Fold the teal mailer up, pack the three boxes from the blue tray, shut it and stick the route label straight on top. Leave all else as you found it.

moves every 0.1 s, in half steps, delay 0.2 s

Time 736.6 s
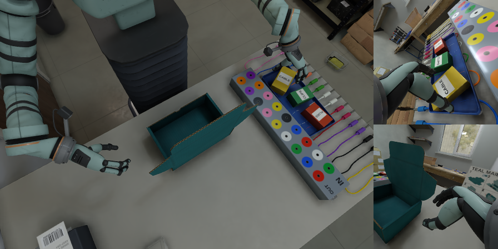C570 R457634277552580529567482428044t513511604i517567605m503567605e375632332 L593660358500600500416500554081t513507604i518414605m504414605e558629443

L503522499501504498500t500494500i500504500m500505500
L502524501i500504500
L500520500t500495500i500504500m500505500
L497510501t500495500i500504500m500505500
Lt500494500i500504500m500505500
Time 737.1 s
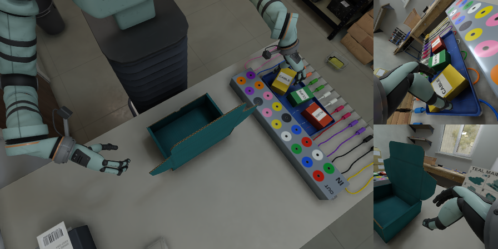C570 R457634277552580529567482428044t513511604i517567605m503567605e375632332 L594665358500600500417500556071t513502604i518418605m504418605e558630443

L499498502t500494500i500504500m500505500
Lt500495500i500504500m500505500
Lt500495500i500504500m500505500
Lt500495500i500504500m500505500
Lt499500500i500504500m500502500
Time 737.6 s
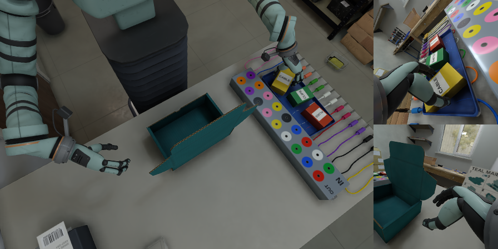C570 R457634277552580529567482428044t513511604i517567605m503567605e375632332 L593666358501600500417500556057t513495604i518424605m504425605e557630443

Lt500501500i500504500m499500500
Lt500496500i500501500m500501500
Lt501490500i500503500m500503500
Lt501484499i500506500m500505499
Lt501486499
Li500508500m500506499
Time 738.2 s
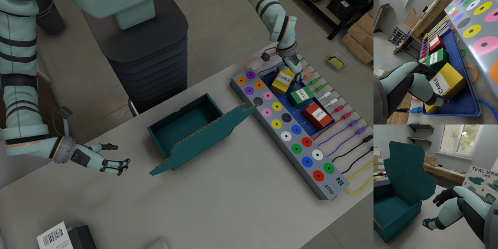C570 R457634277552580529567482428044t513511604i517567605m503567605e375632332 L594666358501600500417500556053t513493605i518427605m504427605e557630443

hold
hold
L499470502
L496442500500502500500
L486428493500508500500
L473424486500518500500
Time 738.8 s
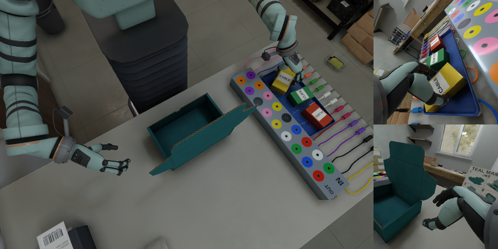C570 R457634277552580529567482428044t513511604i517567605m503567605e375632332 L593662358500600500417500556052t513492604i518427605m504427605e559629443

L457448478500528500500
L446474470500534500500
L440486467500536500500
L440490467499538502500
L442490468499538502500
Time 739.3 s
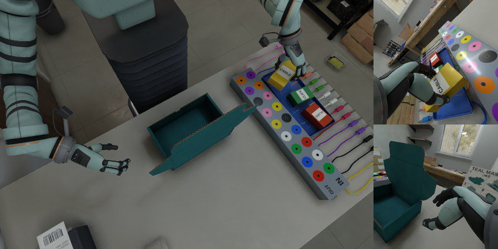C570 R457634277552580529567482428044t513511604i517567605m503567605e375632332 L583649351501600500432500573052t513492604i518427605m504427605e562627439

L441490470500538500500
L439490469500538500500
L440490467499538502500
L442490468499538502500
L442490468499538502500
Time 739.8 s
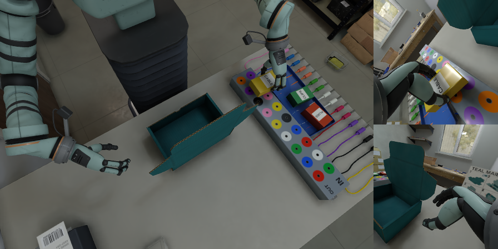C570 R457634277552580529567482428044t513511604i517567605m503567605e374632332 L567647342501600500463500593052t513492604i518427605m504427605e564626433

L442490468500538500500
L442490468500538500500
L440490467499538502500
L442492468499538502500e494502454
L442494468500538500500e491504453
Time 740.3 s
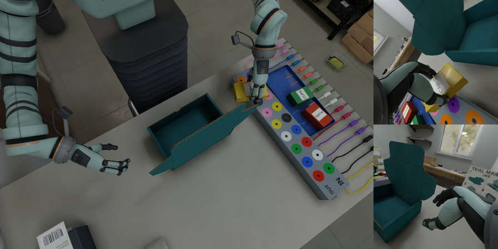C570 R457634277552580529567482428044t513511604i517567605m503567605e374632332 L551645333501600500499500600052t513492604i518427605m504427605e566625422

L442494468500536500500
L442496468499536502500
L442496468499538502500
L442496468500538500500
L442496468500538500500
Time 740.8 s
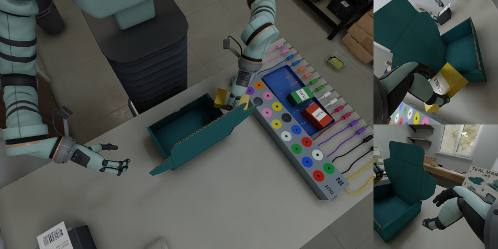C570 R457634277552580529567482428044t513511604i517567605m503567605e374632332 L534645323500600500535500594052t513492604i518427605m504427605e564625408

L444496469499538502500e477498443
L444496469499536502500
L442496468500536500500
L442496468500538500500
L444496469499538502500
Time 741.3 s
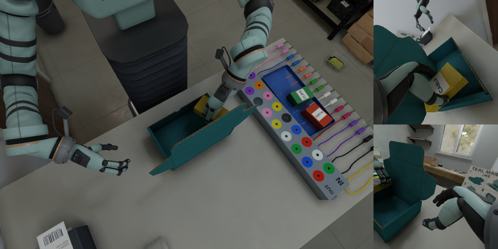C570 R457634277552580529567482428044t513511604i517567605m503567605e374632332 L518645313500600500566499575052t513492604i518427605m504427605e558623392

L448496471499534502500
L469494482498520499500
L490494497t499487499
L500496504
L503496504499500502500
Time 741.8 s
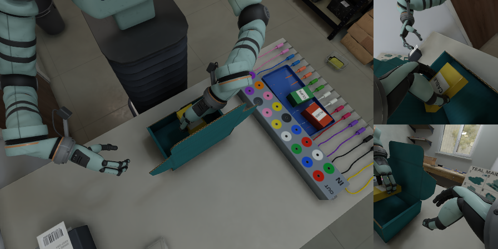C570 R456634277552580529567482428044t513511604i517567605m503567605e374632332 L506645306500600500584499554052t513492604i518427605m504427605e553620382

hold
hold
hold
hold
R501496503 L502498505
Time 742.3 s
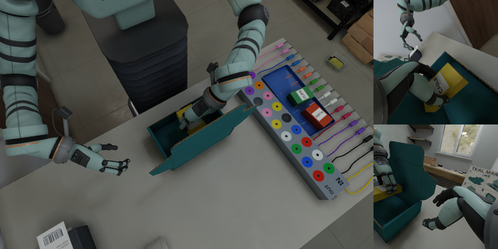C570 R457634277552580529567482428044t513511604i517567605m503567605e374632332 L506645306500600500584500554052t512492604i518427605m504427605e553620382

hold
hold
Lt501487499
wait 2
L504520502
L507546504500498500500e482526513
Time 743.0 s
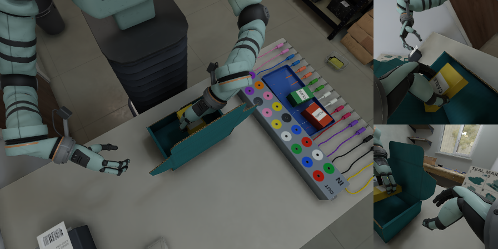C570 R457634277552580529567482428044t513511604i517567605m503567605e374632332 L506645306500600500584500554052t512492604i518427605m504427605e553620382

L505562503
L501568503
L501556503
L501538503
L502526501
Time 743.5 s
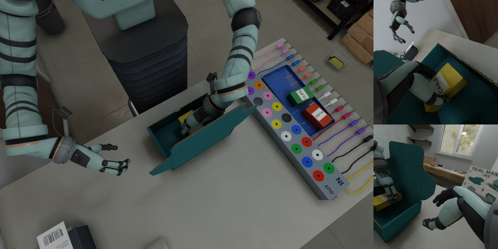C570 R457634277552580529567482428044t513511604i517567605m503567605e374632332 L507660306500600500584500555052t512492604i518427605m504427605e548627386

L503516499t502487499
L502508501
hold
hold
Lt501490499i500506500m500504500
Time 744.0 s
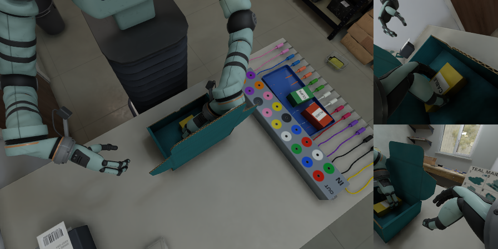C570 R457634277552580529567482428044t513511604i517567605m503567605e374632332 L507666306500600500584500555052t513492605i518427605m504427605e546628386

L501496503t500497500i500502500m500501500
L501494503t500501500i500499500m500499500
L501490503t500501500i500499500m500499500
L501472503t500502500i500498500m500498500
L501456503t500502500i500497500m500497500
L501466503t500507500i500494500m500495500
Lt500506500i500496500m500496500
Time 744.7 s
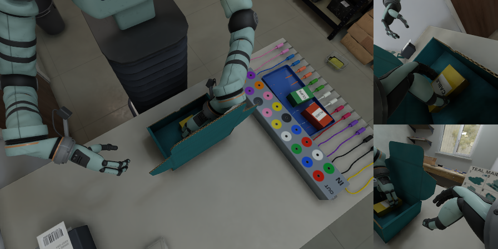C570 R457634277552580529567482428044t513511604i517567605m503567605e374632332 L508661306500600500584500555057t513495604i518425605m504425605e548627386

Li500498500
hold
L501490503t500503500i500498500m500497500
L507456508500496500500t500508499i500492499m500492500
L518426514500490500500t500510499i500491499m500490500e529480501
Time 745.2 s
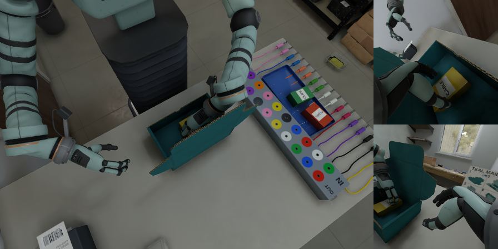C570 R457634277552580529567482428044t513511604i517567605m503567605e374632332 L508659306500600500584500555068t513501605i518421606m504421605e549626385

L540440527500480500500i500492499e535490524
L562472541500470500500
L570490547500466500500
L572496548500466500500
L573498546500464500500
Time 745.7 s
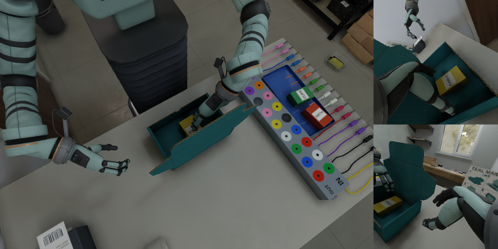C570 R457634277552580529567482428044t513511604i517567605m503567605e374632332 L520648314500600500570500572081t513510603i518412604m503411605e559624395

L571496545502464501500e522504567
L571496545502466501500e516504565
L570498543501466498500
L574500531501464498500
L580502519500464500500
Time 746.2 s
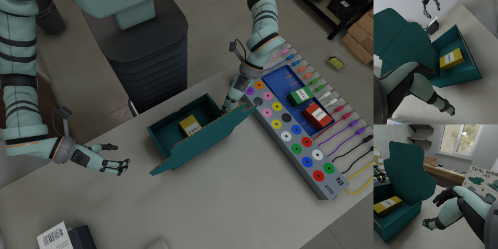C570 R457634277552580529567482428044t513511604i517567605m503567605e375632332 L540647326500600500542500591081t513511603i518412605m503411605e565625414

L585504505500464500500
L588506495501464498500
L589506489501464498500e500500500
L589506489498466499500
L588506491498466499500
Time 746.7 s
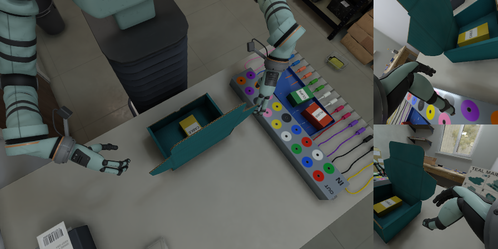C570 R457634277552580529567482428044t513511604i517567605m503567605e375632332 L564649326499600501508500600081t513511603i518412605m503411605e567623420

L588506491501464498500
L589504489501464498500
L589504489499464497500
L589506489499464497500
L589506489499464497500
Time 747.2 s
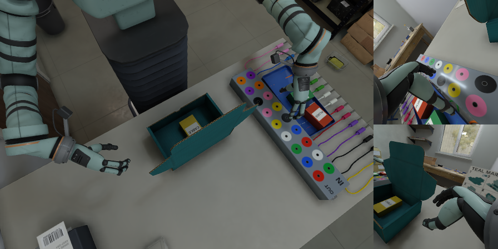C570 R457634277552580529567482428044t513511604i517567605m503567605e375632332 L589652324499600500474499597081t513511603i518412605m503411605e569621416

L588506491499464497500
L586508490501466498500
L574524491501470498500
L558538492499476497500
L531526496499486497500
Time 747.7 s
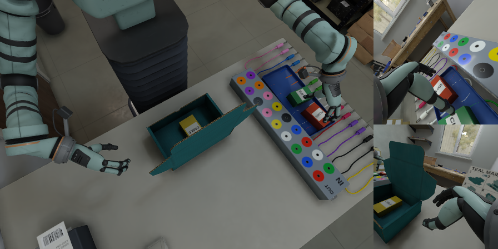C570 R457634277552580529567482428044t513511604i517567605m503567605e374632332 L613656321499600501444499583081t513511603i518412605m503411605e570617407

L507508499
hold
hold
hold
hold
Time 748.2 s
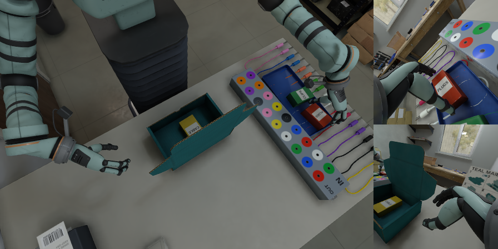C570 R457634277552580529567482428044t513511604i517567605m503567605e374632332 L617660320500600500439500579081t513511603i518412605m503411605e569617404

L498496499
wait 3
Lt500501500i500498499
Lt500506497i500492496m500496498
Lt498513493i500488493m500489494
Lt499516489i500481489m500482489
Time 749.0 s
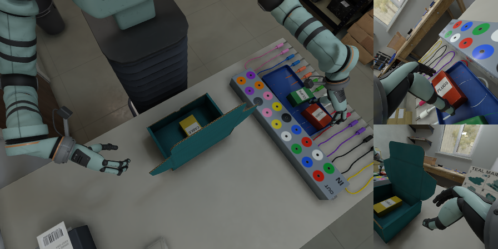C570 R457634277552580529567482428044t513511604i517567605m503567605e374632332 L617660320500600500439500580081t513512603i518412604m503410605e569617404

Lt500515489i500483488m500483488
Lt501510492i500487490m500488491
Lt500505495i500492492m500494495
Li500496496
Li500498498m500499499
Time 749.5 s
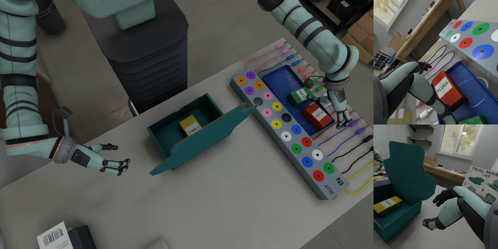C570 R457634277552580529567482428044t513511604i517567605m503567605e374632332 L617660320500600500439500580081t513530590i518392592m503390592e569617404

L497498501t501495504i500510507m500507505
L495500497t501490508i500514509m500513509
L495504497t501489509i500512509m500512509
L497512501i500505504m500505504
L496518503t500495504i500502502m500504503
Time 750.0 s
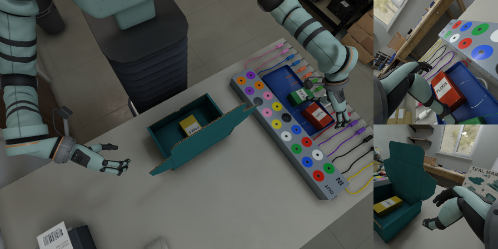C570 R457634277552580529567482428044t513511604i517567605m503567605e374632332 L617661319500600500439500580081t513523596i518401598m503399599e569617403

L496520503t500499501i500504502m500503501
L498516504t500506496i500501500m500502501
Lt500502499
Lt500496502i500502501m500501501
Lt500486505i500509503m500505501
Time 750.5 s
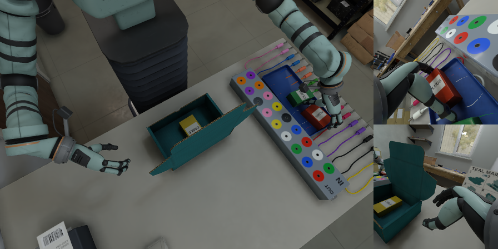C570 R457634277552580529567482428044t513511604i517567605m503567605e374632332 L617666320500600500439500580081t513522597i518404600m503403601e568618403

Lt500477507i500515505m500509502
Lt500502499i500497499m500499500
Lt500506498i500495499m500499501
Lt500511496i500495499m500500502
Li500498499m500504502
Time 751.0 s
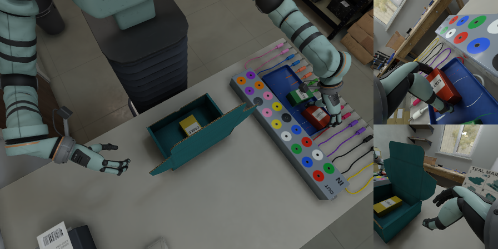C570 R457634277552580529567482428044t513511604i517567605m503567605e374632332 L617665320500600500439500580081t513513601i518407602m503406602e568618403

Lm500505502
Lm500505501
Lm500504501
Lm500504501
Lm500506501
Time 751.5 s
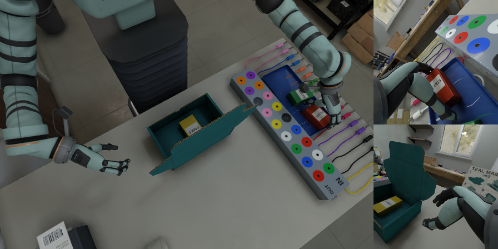C570 R457634277552580529567482428044t513511604i517567605m503567605e374632332 L617665320500600500439500580081t513518599i518406601m504412605e568618403

Lm500505500
L498496504t500495502i500502501m500501500
Lt500491503i500505502m500501500
Lt500486504i500508503m500502500
Lt500488503i500507502m500504500
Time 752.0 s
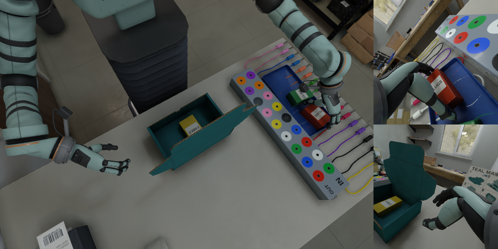C570 R457634277552580529567482428044t513511604i517567605m503567605e374632332 L616665320500600500439500580081t513515601i518407602m504416605e568618403

Li500506502
Lt500492503i500506503m500508500
Lt500492503i500506503m500509500
Lt500491503
Lm500507500
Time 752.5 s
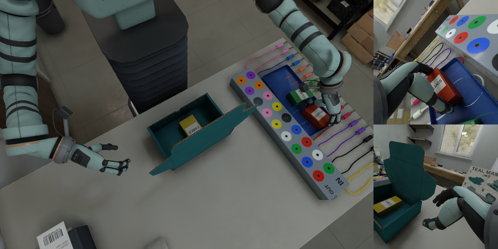C570 R457634277552580529567482428044t513511604i517567605m503567605e374632332 L616665320500600500439500580081t513509603i518413605m503417605e568618403

L498500504
Li500506502
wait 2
L498474504
L494446504
L478426504
L458422508
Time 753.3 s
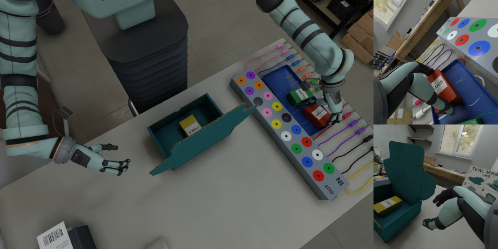C570 R457634277552580529567483428044t513511604i517567605m503567605e374632332 L616660320500600501439500580081t513510603i518414605m503417605e569617405

L428446513500502500500
L402474515
L393486517499502502500
L390490518499504502500
L390490518
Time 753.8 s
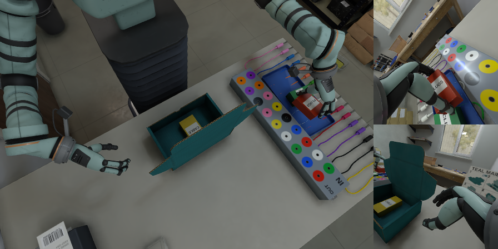C570 R457634277552580529567482428044t513511604i517567605m503567605e374632332 L595648323501600500440501580081t513510603i518414605m503417605e567622412

L393490517502502501500
L393490517502502501500
L391490516i499505501m501506500
L391488516501504503500
L389490515
